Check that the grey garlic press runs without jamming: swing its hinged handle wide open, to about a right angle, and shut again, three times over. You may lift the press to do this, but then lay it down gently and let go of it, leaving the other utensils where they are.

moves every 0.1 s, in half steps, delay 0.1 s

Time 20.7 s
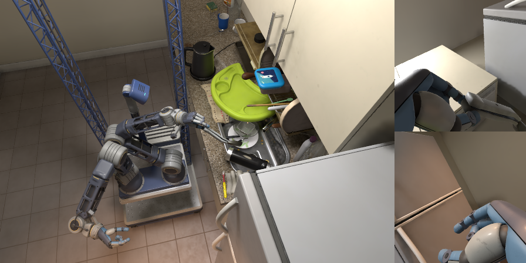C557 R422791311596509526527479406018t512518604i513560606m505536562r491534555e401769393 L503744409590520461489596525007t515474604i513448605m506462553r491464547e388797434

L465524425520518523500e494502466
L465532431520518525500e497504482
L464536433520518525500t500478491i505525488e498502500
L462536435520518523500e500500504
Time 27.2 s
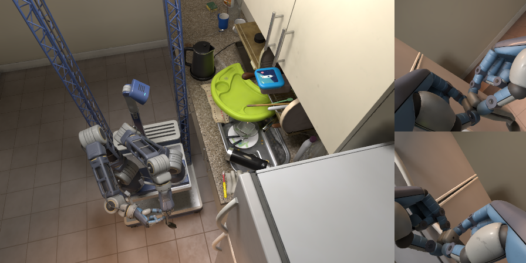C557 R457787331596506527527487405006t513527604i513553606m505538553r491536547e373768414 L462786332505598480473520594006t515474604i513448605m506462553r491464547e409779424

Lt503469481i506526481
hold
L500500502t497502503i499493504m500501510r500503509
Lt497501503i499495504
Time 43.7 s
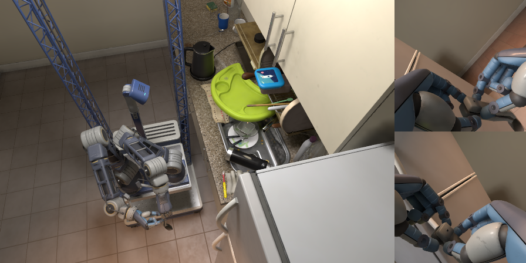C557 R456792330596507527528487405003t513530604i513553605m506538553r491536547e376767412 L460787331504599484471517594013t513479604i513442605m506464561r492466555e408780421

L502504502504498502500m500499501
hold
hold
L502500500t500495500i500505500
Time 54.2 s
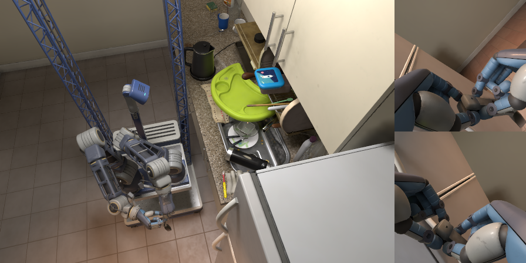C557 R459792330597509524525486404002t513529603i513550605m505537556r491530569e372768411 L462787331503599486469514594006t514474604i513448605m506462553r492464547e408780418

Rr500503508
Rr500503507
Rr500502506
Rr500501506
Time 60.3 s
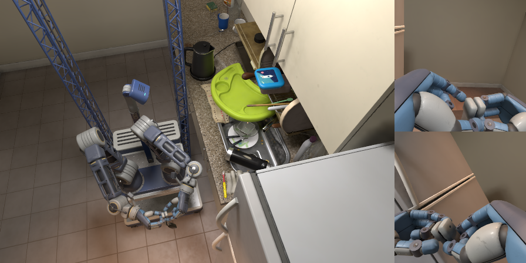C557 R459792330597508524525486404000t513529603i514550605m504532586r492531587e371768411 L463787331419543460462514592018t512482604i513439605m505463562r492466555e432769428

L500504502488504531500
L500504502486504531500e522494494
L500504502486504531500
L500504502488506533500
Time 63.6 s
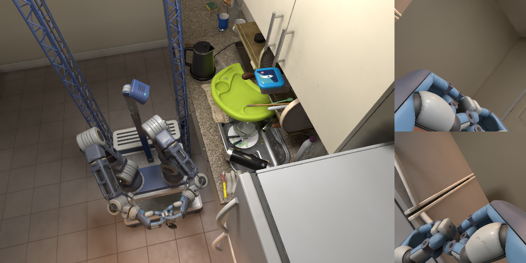C557 R459792329597508524525486404000t513529603i514550605m504532586r492531587e372768411 L461788330408492463462514591001t513473604i513450605m505468573r492469569e444767426

Rm501497501
Rm502497501
Rm501497500r499503504
Rr498505505
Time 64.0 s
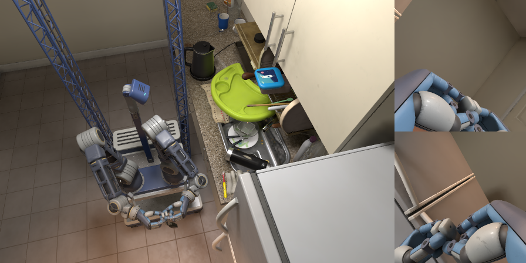C557 R459792330597509524525486404000t514529603i513550605m505530587r492532589e372768411 L461788330408492463462514591001t513473604i513450605m505469573r492469570e444767426

Rm499500499r499507506
hold
hold
Rm499502500r500501501
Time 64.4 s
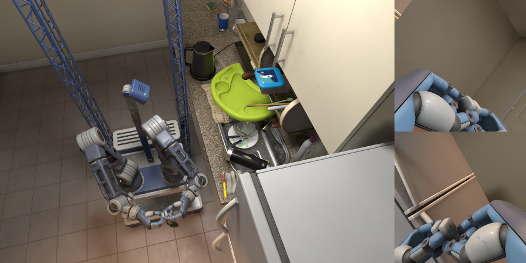C557 R459792330597509524525486404000t514529603i513550605m505530587r491533590e372768411 L461788330408492463462514591001t514473604i513450605m505469573r492469570e444767426

Rm499503499r500502502
Rm500503499
Rm500503500r499503503
Rm501500501r499503504
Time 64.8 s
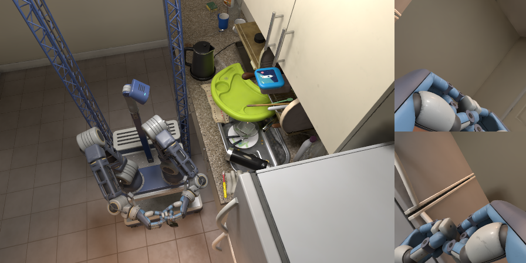C557 R459792330597509524525486404000t514529603i514550605m504532585r491533590e372768411 L461788330408492463462514591001t514473604i513450605m505469573r492469570e444767426

R492498499m500498501r499504505 L508496505
R486498497500500498500 L514496507
R480500495500500496500 L519496509
R474500492r500502501 L525496510498498504500
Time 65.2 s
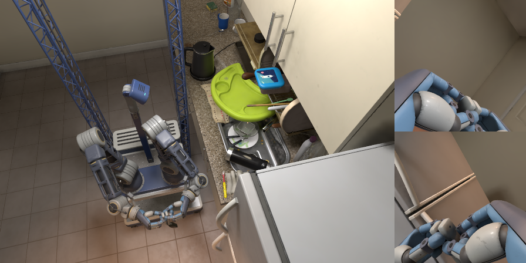C557 R459792330597509525526486404000t514529604i513550605m504532587r492533590e372768411 L461788331407492463463514592000t513472604i513450605m505469573r492469570e444767426

R471502490502502494500r500503502 L527496510497498508500
R471502490505502492500r500504502 L527494510495498508500
R477502490502502494500r500506505
R484500495r499508506 L516494505498498502500
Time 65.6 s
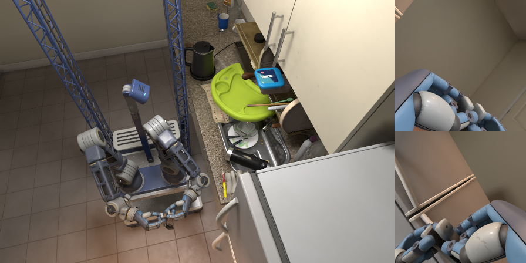C557 R456792329597505526526486404000t514528604i513551606m504531587r491532589e373768410 L464788332407488464462514592000t512472604i513450605m505469573r492469570e446766425

R496500500r499508507 L506496502
R504498504 L496498498500498500500
R504496504 L494498498
R502496502500500500500r500499501 L496498500500500498500m499500506r500501505
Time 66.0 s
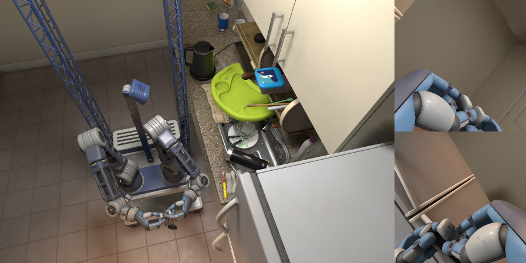C557 R457793329597504525525486404000t513529604i514550606m504531587r491534591e373768410 L463787331408487464462514591000t513469603i514452604m505469572r492469570e446766426

Rm501499500r500498501
Lm498499507r500501505
Rr500500503 Lm499497508r500500505
Rr500503504 Lm500496509r500500505
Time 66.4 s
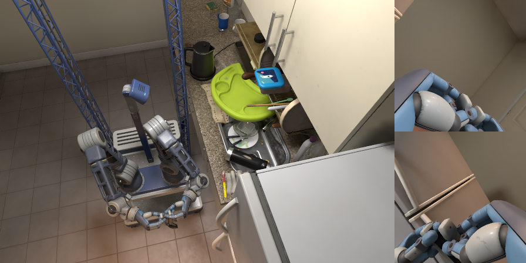C557 R457793329597505525525487404000t514528604i513549605m505530586r491531590e373768410 L463787331408488463462514591000t514469603i514454603m504470572r492470575e446766426

Rm500500501r500506505 Lt504465478m501494510r500499506
hold
R492498501500500496500 L504496504498500504500m501498508r500498506
R478502497503498490500 L516492507497502512500m500497508r499497507
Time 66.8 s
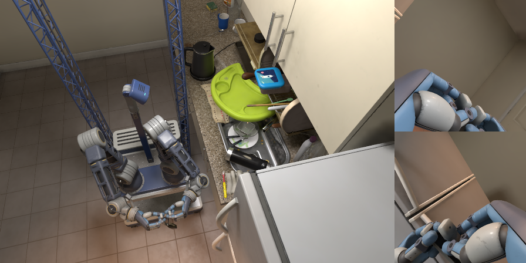C557 R457792329597505525525486404000t514528604i513549605m505530586r492531590e373768410 L463788331408489463462514591000t515468603i514453603m505470573r492471578e446766426

R463506489505498484500 L529488510495502518500m499496509r499496507
R451510485507500480500m499501500r499505502e517498485 L541484513493500522500m499495510r499494508
R449510483508500476500m499502500r499507503e529496482 L543482515492500524500m499493511r500493508
R449510483508498474500m499502500r498508503 L539484515492500526500m499492511r499492509
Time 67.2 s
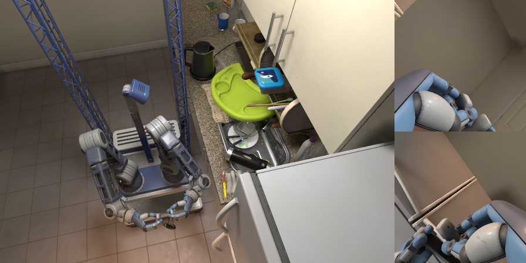C557 R453793328596495527526487405000t514528604i514550605m505530586r491532590e375767408 L466786332408479466463513592000t514469603i514452604m505471575r491471582e449766425

R447510484508498474500r499507503 L539484513490502527500
R447508484508500472500m500499500r500505503 L539484513490502529500m500498507r501499505
R447506484508500472500r501501502 L539486513492502530500m501498507
R447504486508498472500 L539486515492502532500m501497507r500500504
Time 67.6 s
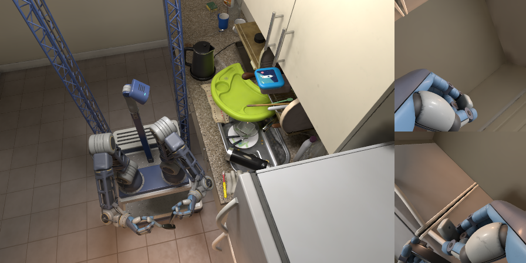C557 R445793325592475529526487404000t514528604i514550605m504532586r491538592e389766403 L471784334413461470463511592000t514469603i514452604m504470577r492469584e454766423

R447504486508498472500 L539486515490502531500m500495509r499499505
R449506487508498472500 L537488513490502529500m499493510r499497506
R451506487508498474500e527516454 L535490512492502528500m499491511r499495507
R455506489508500476500e507512458 L533490512492502526500
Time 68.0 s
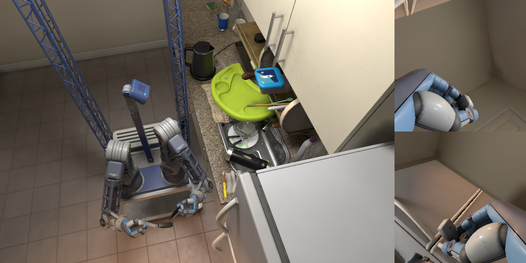C557 R437793323585456530527487405000t514528604i514550605m504531586r491537592e407769395 L476781336422443474464508593000t514470604i514452604m505471577r492471585e459766421

R457504489505500478500e504510464 L531490510492502524500
R461504489505500482500e508510466 L531490510493500522500
R466504492505502486500e506508474 L527492510495500516500
R476502494e499504484 L520496507497498510500
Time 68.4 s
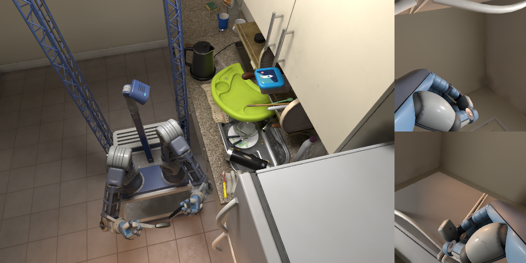C557 R431793322576443530528487405000t512528604i513550605m504531586r491537592e407771389 L480780337431431479465507593000t514470604i514452605m507469579r491471586e461766420

R488502497e490500493 L512498505m498501504r501495504
R500500500500504500500e482496503 L500500500498498502500m498502503r500491507
R504498502r500495499e484496505 L494502500m498503503r500487510
Rm501500500r501494499 Lm498502504
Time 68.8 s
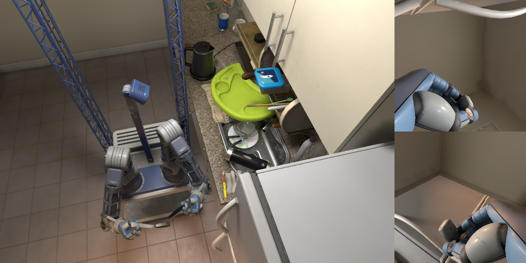C557 R431793321575440529526487404000t513528604i514549605m504531586r491536591e405770389 L480780337433429479464506593000t514471604i514452604m505470579r491471585e461766420

R504498502500500500500m501500501r501493500 Lm498501504r497487510
Rm501501503r501497501 Lm499500505
Rm500501504r500501502
R512496507500500502500m499502504r498508503 L490500499500500500500
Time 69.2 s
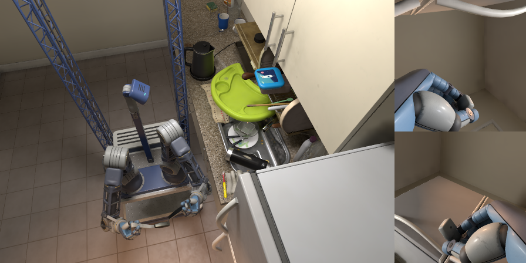C557 R431793321576441528526487404000t514529604i514549605m505530585r492528590e404770389 L480780337432429479464506593000t515471604i514452604m503471579r492471585e462766420

R527494512497500508500 L480508495500498496500
R541492517497500514500m499501501r498507502 L468510492503500490500
R551490519495500516500m500503503r498509504 L457510489503502484500
R555488522495498518500m500508510r498512509 L453506491505500482500
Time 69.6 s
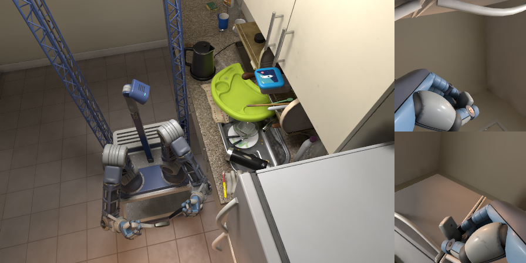C557 R433793322580446527524487404000t516529603i514545604m504526580r493530586e402769392 L480782336430433476462507592000t520467603i515453604m503474576r493471585e462766420

R557488522495498520500m500511513r498513510 L453504491505500480500m502491512r498495506
R557488522495500522500r499513510 L455502491505502480500m502490513r498492508
R557488522495500522500r500513510 L455504491505502480500r497490509
R559488522495500522500 L455504491505500478500r496487510
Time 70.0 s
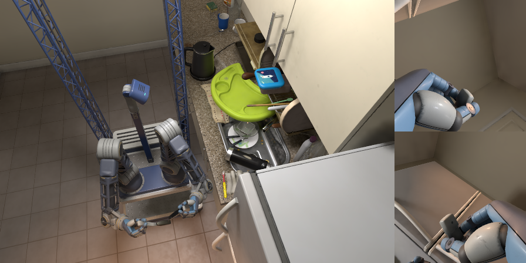C557 R440793323588462527524487404000t518530603i514544603m507525577r491530584e395767399 L475784335420447471461509592000t521466602i515453604m506475576r494472584e459766421

R561488522494500524500 L455506491506500476500r499487510
R561490524494500524500 L453504491505500478500m497490513r499487510
R560490526494500524500 L451504491505500478500
R560490526493500522500 L449504490505500480500e459502507
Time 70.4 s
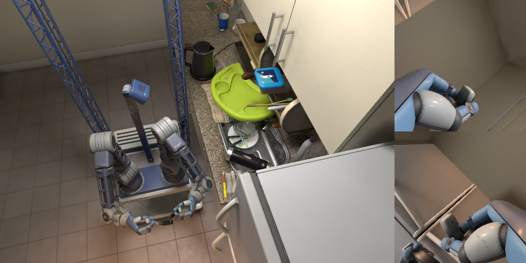C557 R448792325595481526524487404000t518531603i514544603m507526577r491532584e386766407 L471786333412466466461512591000t520465602i515454603m507475576r491471584e454766423

R559492524493500520500 L451502491505500480500
R557494522495502520500 L453500491505500482500
R555496524495502518500 L452498493505500484500
R551496523497500516500 L454498493503502486500
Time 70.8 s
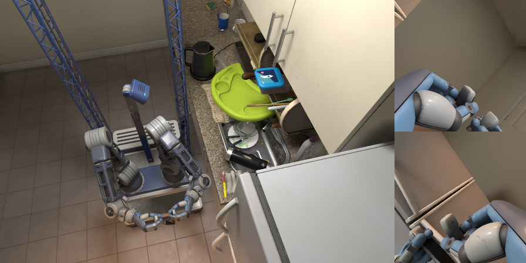C557 R455792328597501524524487404000t518531603i514544603m507526577r491532584e380767412 L466788331408485463461514591000t520465602i515454603m505475576r491471584e448766425

R549498521497498514500 L458498493503502490500
R545500519497498508500 L462496493500502494500
R537500517500498502500 L464496496
R521502513 L474494498
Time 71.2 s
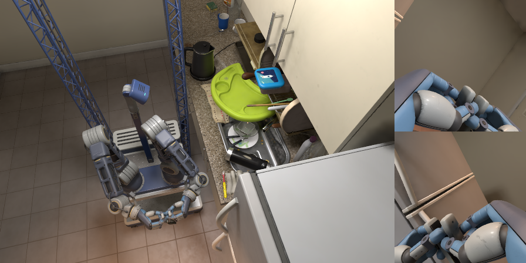C557 R460792329597513523524486404000t518531603i514544603m507526577r491532584e377767413 L462789330408498461461515591000t520465602i514454603m505475575r491471583e443767426

R505502510 L488494503497504508500
R501502508502498494500 L496494504
R502502504
hold
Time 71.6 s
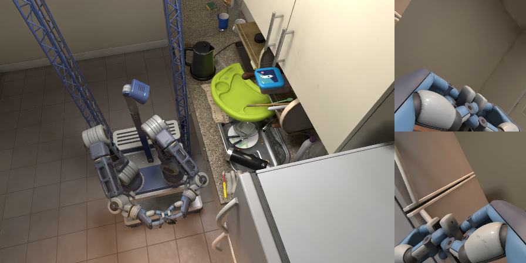C557 R460792330596513524525486404000t518531603i514545604m507526578r491532584e377767414 L462789331407498462462515591000t520465602i514453604m505475576r491470584e444767426

L498492502
hold
L500494502t499479489i504524487m500497504r500499502
L502494502i504522488
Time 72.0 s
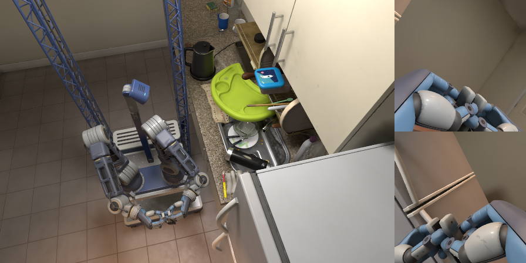C557 R460792330596513524525486404000t518531603i514545604m507526578r491533584e377767414 L462789331407497462462515591000t519465602i514453604m505474576r491470584e444767426

R502502504 L506494504
Rm497508511r501498503 L508496505m501497504r500497503
Rm498510512r501497502 L508496505
Rr501496501 Lt500486494i503514494
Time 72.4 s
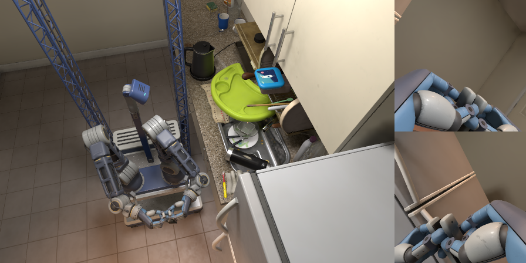C557 R461792330596513524526487404000t518531603i514545604m505526578r491531585e377767414 L463789331407497463463515592000t519466603i514453604m506474574r491471582e445767426

Rr501498503
Rm497510512r500502505
Rm496510512r499506507
Lt497504500i499498500m499498504r500498502
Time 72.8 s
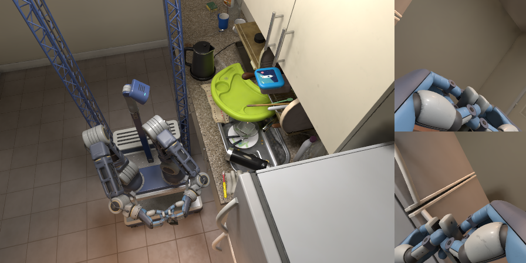C557 R461792330596512524526486404000t518530603i514545604m507528579r493528585e377767414 L463789331407497463463515592000t521468603i518453604m506474575r491470582e445767426

Lt498503499
Lt499502499i499498500r500498502
Lt501502498i499498500m499498504r500498503
R498498502500500498500m498501506 Lt502502498i499498500m499498504
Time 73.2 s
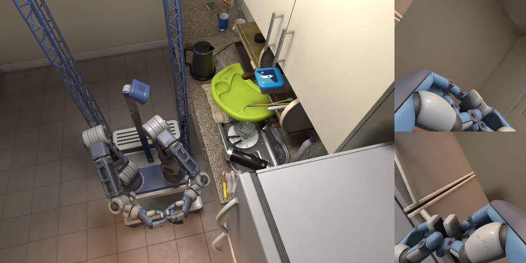C557 R461792330596512524525487404000t517531603i515545604m506530581r492531589e377767413 L464788331407496462462515591002t518474603i517448606m505472579r491470583e445767426

Rr499506505 Lt502502499i499498500m500498504r500497503
Rr499506505
Rm499502506r499506504 Lt501502502i501498500m500499502r500500501
Rm500503507 Lt500501501i501498500m500499502r500501500
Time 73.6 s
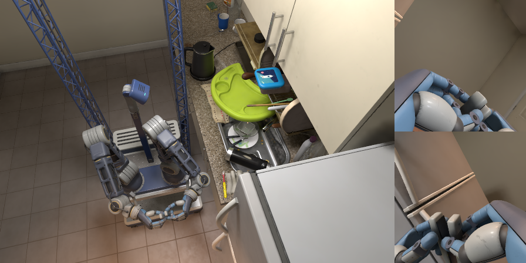C557 R460792330597511523525486404000t518531603i515544604m504528581r491534591e378767413 L464788331408495462462515591006t520476602i516445606m505470583r491468585e445767426

Rm500505508 Li501498500r500502500
Li500498500m500499502r500502500
Li500498500
Li500498500r500499502
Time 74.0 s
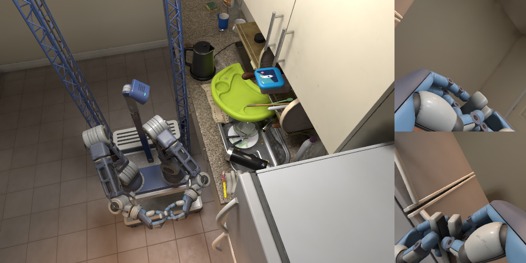C557 R460792330596511524525486404000t519531603i515544604m504528582r491535592e378767413 L464788331407495462462515591009t520477603i517443606m505469585r491471584e445767426

L498496502502500496500i500498498m500500503r501496507
L498492502509500489500r500493508
L496490502513500481500r499491509
L494486502516500475500r497490509
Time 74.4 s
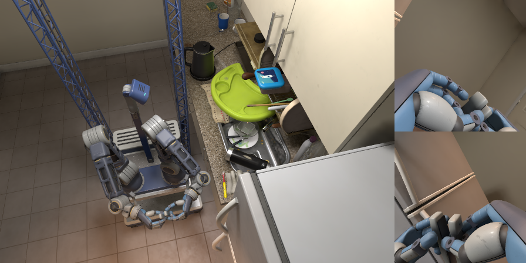C557 R460792330597511524525486404000t519531603i515544604m504528582r491536592e377767413 L464788331407502462463513592010t520477603i517441604m505469588r492469588e444767426

L494484502518500475500r499490508
L494486502518500475500r500493506
L494488502516502477500r501498502e480504497
L496490502513502481500r500504497
